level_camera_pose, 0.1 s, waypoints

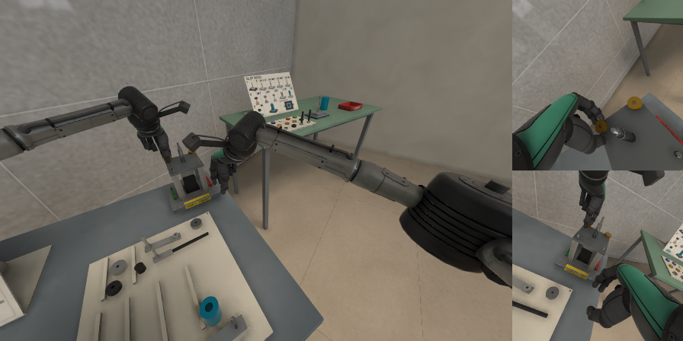R -112 315 382, -16 98 -10, -47 1 88, 35, tips 15 22 124, 24 72 126, 6 71 125, -10 40 66, -21 39 59. L -316 289 511, 1 100 0, 52 -1 -86, 21, tips 15 -28 124, 24 -64 126, 7 -64 126, -10 -40 66, -22 -39 60. Base. Head 6 21. Camera 1208, -1 57 82, 100 3 0
R472579346484598490453501588035t500500500i500500500m500500500r500500500l500500500 L421572378501600500552499414021t500500500i500500500m500500500r500500500l500500500 B500500500 E500500

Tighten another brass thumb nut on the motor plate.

R472579345484598490453501588036m500501500l501500500 L421572378501600499552499415003t502476492i498510496m499514495r500500497l501500497 B500500501
